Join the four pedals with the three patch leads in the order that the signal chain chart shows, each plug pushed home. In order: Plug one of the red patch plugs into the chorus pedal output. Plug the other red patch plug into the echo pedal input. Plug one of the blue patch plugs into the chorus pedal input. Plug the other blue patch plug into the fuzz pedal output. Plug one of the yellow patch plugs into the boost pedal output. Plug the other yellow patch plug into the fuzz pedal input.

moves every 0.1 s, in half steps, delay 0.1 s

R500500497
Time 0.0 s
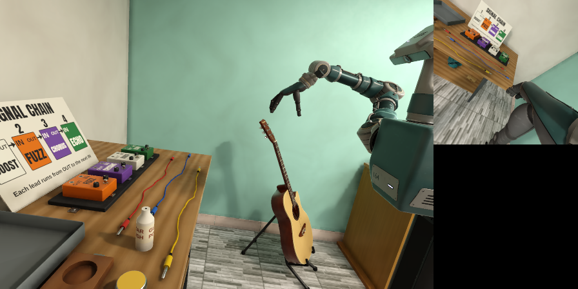C515 R580525515501600500401501515096t515488623i521606624m504606625r487607622l472604602e684494513

R500496497
R500486497e501488501
R500472497e501474501
R500458497e500462500
R500448497e499460501
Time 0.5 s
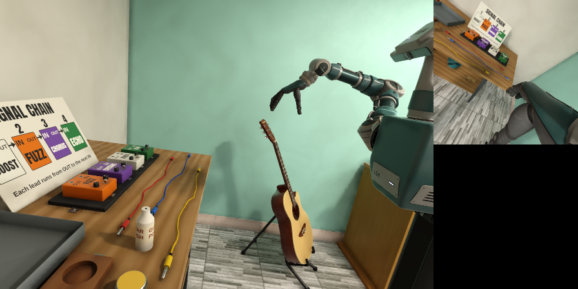C515 R580522515501600499401501515096t515488623i521606624m504606625r487607622l472604602e684491513

R500446497e499458501
R500452497e499460501
R500460497e501462501
R500458497e501460501
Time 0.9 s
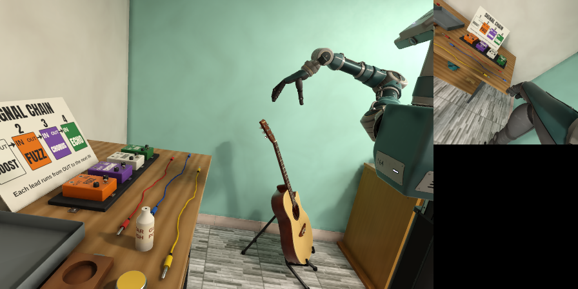C515 R580513515501600499401501515096t515488623i521606624m504606625r487607622l472604602e684482513

R500456497e501458501
R500454497e500458500
R500458497e501462501
R500458497e501462501
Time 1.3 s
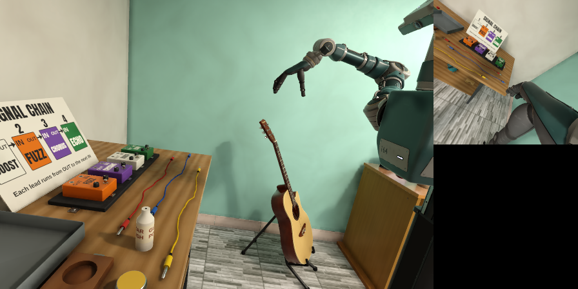C515 R580503515501600499401501515096t515488623i521606624m504606625r487607622l472604602e684472513

R500458497e501460501
R500456497e501460501
R500458497e501460501
R500468497e503462500
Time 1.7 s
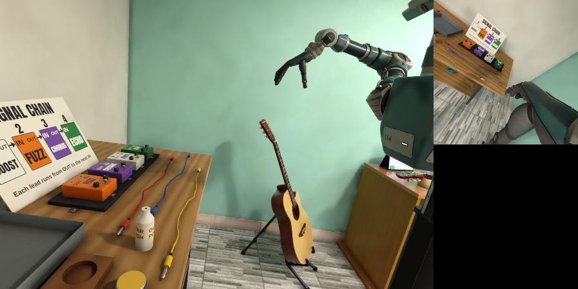C515 R580494515501600499401501515096t515488623i521606624m504606625r487607622l472604602e684463513

R500482497e503474500
hold
hold
hold
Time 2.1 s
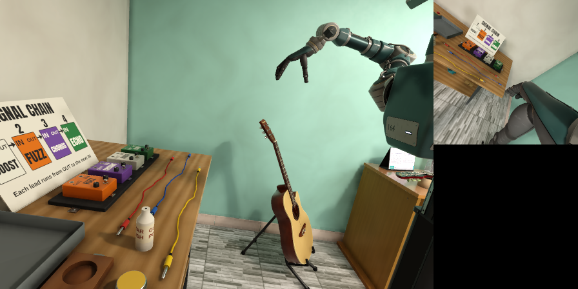C515 R580489515501600500401501515096t515488623i521606624m504606625r487607622l472604602e684457513

hold
hold
R500498497 B502500500
B508498502
B517495505
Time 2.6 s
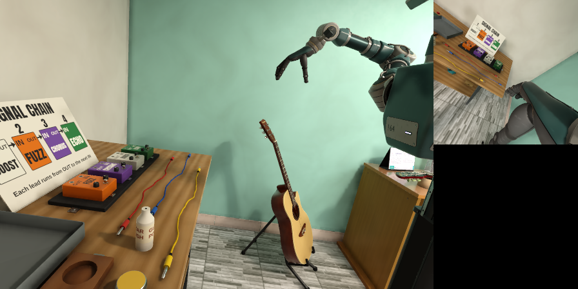C515 R580489515501600499401501515096t515488623i521606624m504606625r487607622l472604602e684458513

R494500500 B527492508
B537490510
B545488512
B551486513
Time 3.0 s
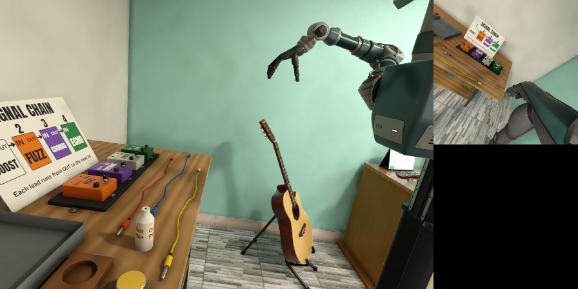C515 R569489518501600499401501513096t515488623i521606624m504606625r487607622l472604602e672458518

B555485515
B559485515
B560485516
B560484516
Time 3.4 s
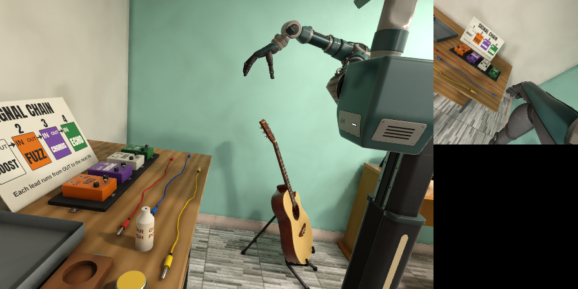C515 R546489523501600499400501509096t515488623i521606624m504606625r487607622l472604602e646458528

B558484516
B555485514
B550487513
B543489512
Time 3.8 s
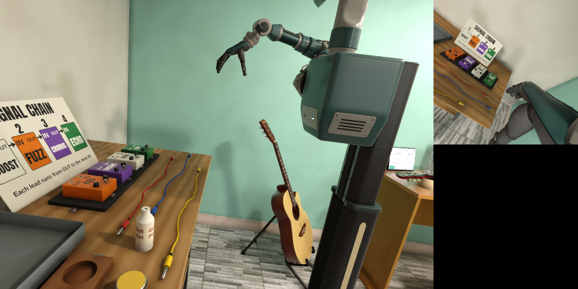C515 R512489529501600499400501504096t515488623i521606624m504606625r487607622l472604602e616458538

B535491510
B526493507
B517495504
B508497502
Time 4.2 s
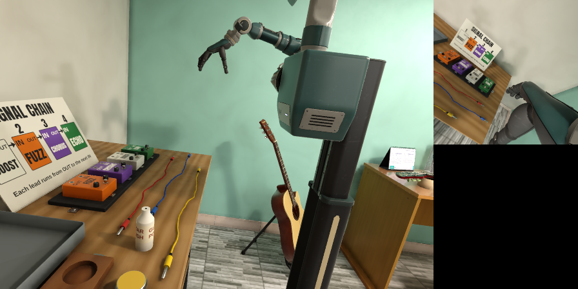C515 R494489531501600500400501501096t515488623i521606624m504606625r487607622l472604602e598458543

hold
hold
hold
hold
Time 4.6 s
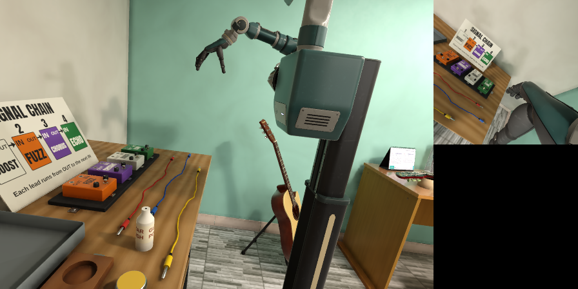C515 R492489532501600500400501501096t515488623i521606624m504606625r487607622l472604602e596458544

hold
hold
hold
hold
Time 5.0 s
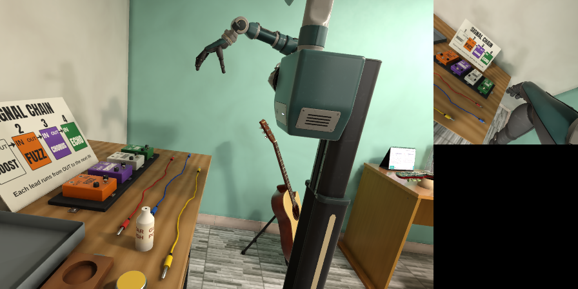C515 R492489532501600500400501501096t515488623i521606624m504606625r487607622l472604602e595458544

Rm500499500
Ri498500500m500488501r500494501l500499500
Ri496500500m500457488r500467498l502482507
Ri495500500m502443464r502439474l505451500
Rm502458455r502446453l507438474
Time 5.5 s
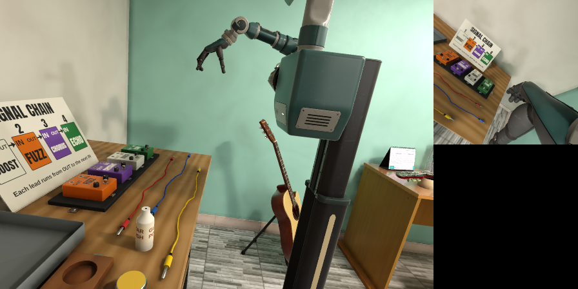C515 R492489532501600500400501501093t515488623i519605624m504587624r487594623l472599605e595458544

Ri498500500m502482467r504472453l505459454
Rl503486463
Rm500498493r500499492l500501483
Rm500500496r500500495l501500494
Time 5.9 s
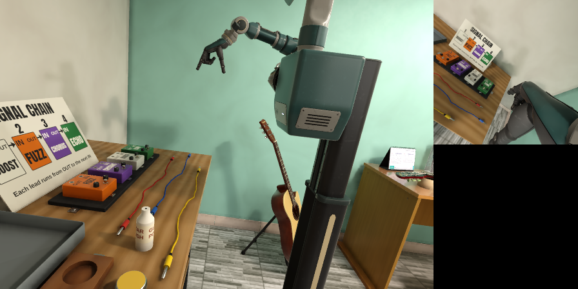C515 R492489532501600500400501501072t515488623i515605624m506543578r490540570l478538565e595458544

Rm500500497r500501496l501500496e498514509
Rr500500498e488536522
Rr500500499e480556533
Re474558534
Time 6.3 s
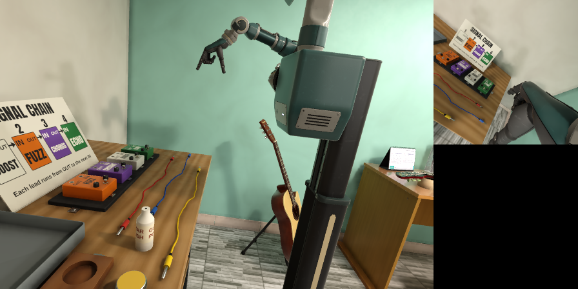C515 R492489532501600500400501501072t515488623i515606624m506543574r490540567l479539560e594461546

Re472558531
Re469558528
Re468556525
R500500497e470552521
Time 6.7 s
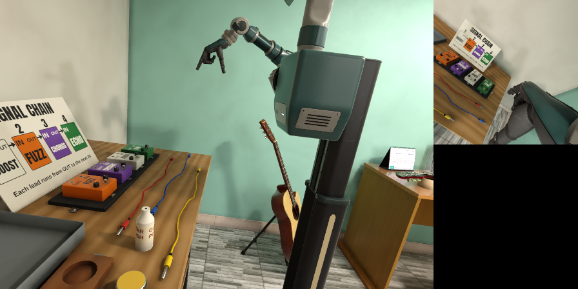C515 R492489532501600500400501501072t515488623i515606624m506543574r490540566l479539560e588473553

Rt500501500i500499500e471544517
R495508482499500499500t500506502i500494502
R490518461497500500500t500511501i500489501e483514506
R483530438496502499500t500514500i500485498
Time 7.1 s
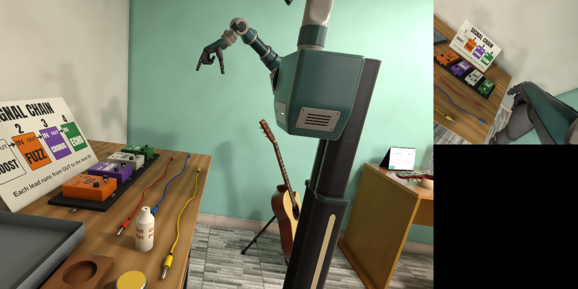C515 R492490531501600499400501501069t515490624i515603624m506543574r490540566l479539560e582482557

R477538422494502500500t500511498i500489496
R472548406492500500500t500509493i500490488
R470554396492500500500t500511486i500488485
R469558389490502502500t501510485i501489488
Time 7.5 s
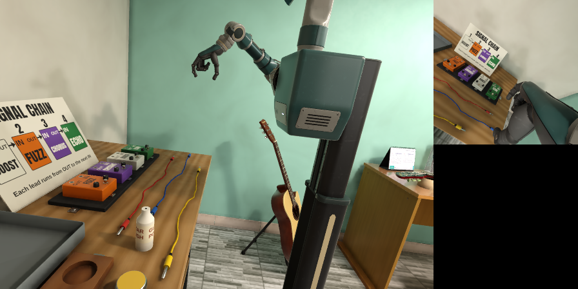C515 R487498516501600495400501502043t515506622i515585620m506543574r490540566l479539560e574485559

R467558388490502502500t501510489i501490494
R469558389490502499500t501511495i501491499
R469560389490502499500t501510499i502489500
R470560388490502502500t501510500i501495500e387556469
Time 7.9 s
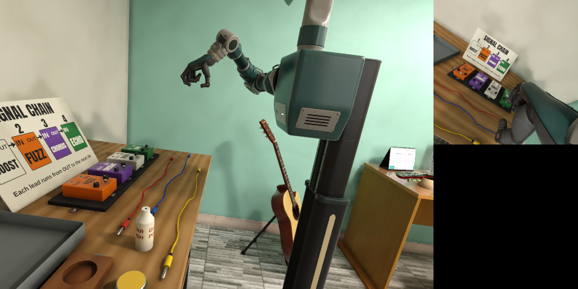C515 R480512490501599487400501503020t517522607i517569608m506543574r490540566l479539560e550496559

R471560389492500503500i501496500e395548458
R473560391493500502500t500504500i500498500e399554450
R472564392492502500500t499496499i500496499e406560440
R472566392492502500500i500499500
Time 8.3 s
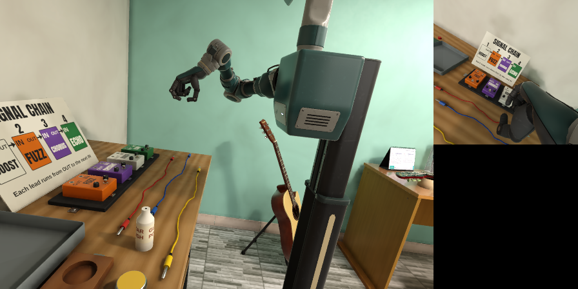C515 R473525467500598481400501504009t517530607i518564608m506543574r490540566l479539560e524508550

R473566394490502502500t501502500
R475566395490502502500t501505499i501496498m500500499r500501499l500501499
R473566396493502502500t500499500i499500500
R473568396493502502500t500501500i500501500m500500501r500501500l500500501
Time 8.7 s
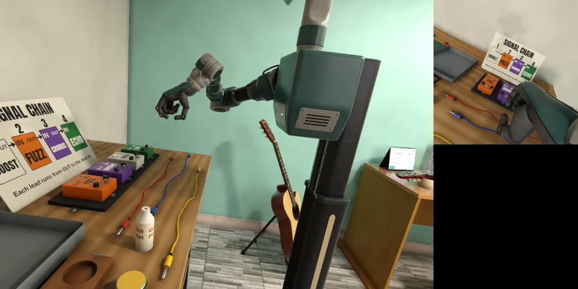C515 R467539445500597474400501505007t518530606i519561607m506543574r490540566l479539559e508522534

R472570398493500502500i499502501r500500501l500500501
R472570398492500503500
R472572398490502502500t500501500
R473574402492502500500
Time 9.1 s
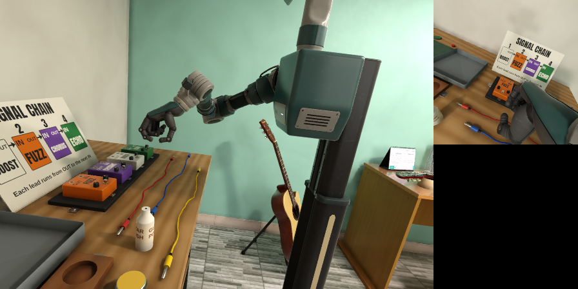C515 R460554423499595469400500505008t518530606i518563608m506543575r490540566l479539560e499534516

R474578405493502502500
R475584409492502503500
R475590415490502502500
R479592434490502502500
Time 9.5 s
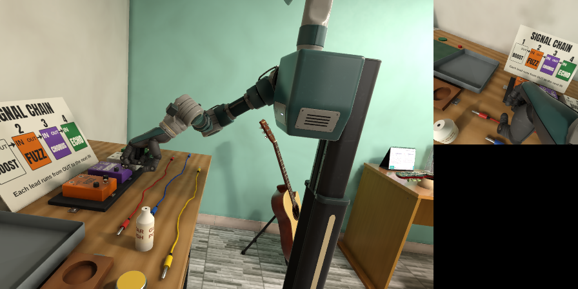C515 R455570403498593464400500507007t518531606i518563608m506543575r490540566l479539560e498544500

R486594457493502502500e521534471
R495586479494500503500e521526489
R497568494496500502500
R500546503
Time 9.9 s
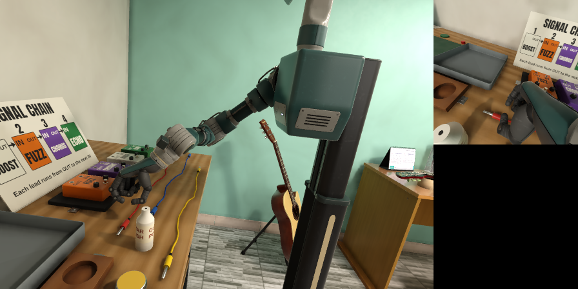C515 R452587394497591459400500507007t518531606i518563608m506543575r490540566l479539560e502551492

R500524503497502500500
R500510500
hold
R501500499
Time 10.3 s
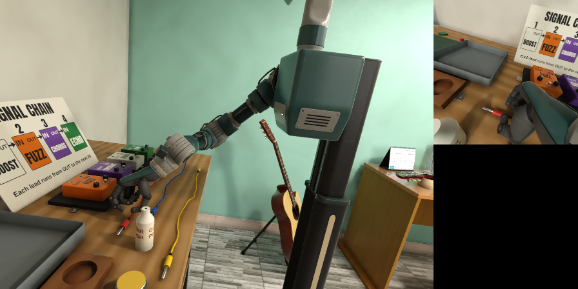C515 R452593395497591458400500508007t518531606i518563608m506543575r490540566l479539560e505554492

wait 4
R504500498
hold
hold
hold
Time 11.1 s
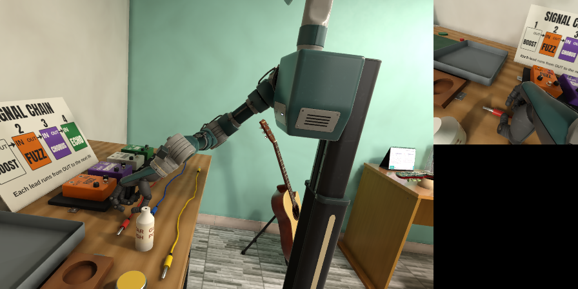C515 R452594395497591458400500508007t518531606i518563608m506543575r490540566l479539560e505554492

R498516490500494500500
R495532485500490500500
R498538482500490500500
R501534484501494501500
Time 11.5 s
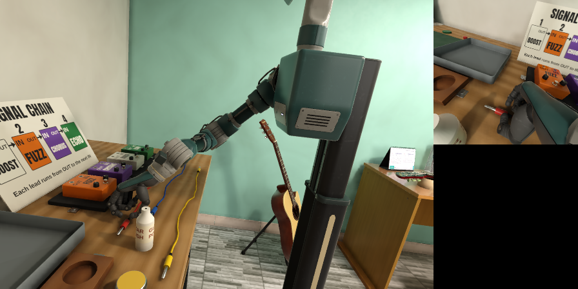C515 R452597393499591458400501504007t518531606i518563608m506543575r490540566l479539560e505554491

R502528489
R501524493
R503518497
R503520500m500501500
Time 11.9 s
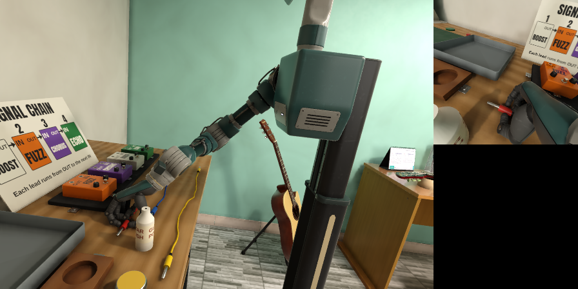C515 R452602391499591458400500502007t518531606i518563608m506543575r490540566l479539560e506556489

hold
R503520500501500499500
hold
Rt499499502
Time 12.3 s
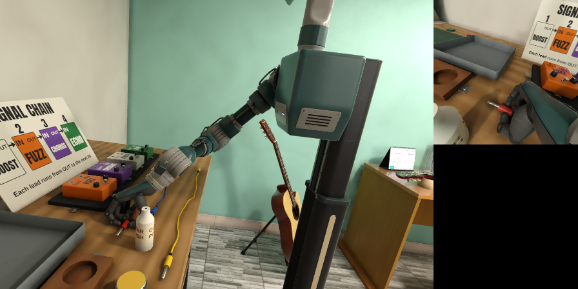C515 R451603391499590457400499501007t518531605i518563607m506544574r490540566l479539560e506556489

Ri500501501
R503516500t498499503
R503508500i500501502m500499500e496496502
R503502500t499499502i500497501
Rt499499501i500496501
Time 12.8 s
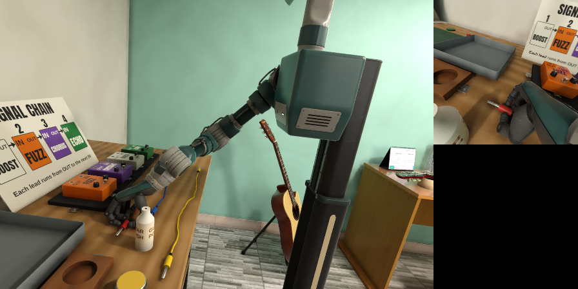C515 R452603391499590457400500501007t519532605i518563607m506544574r490540566l479539560e506556489

R504504498i500495500
R504504498i500495500m500501500
Ri501495500
Rt499501500i500499500
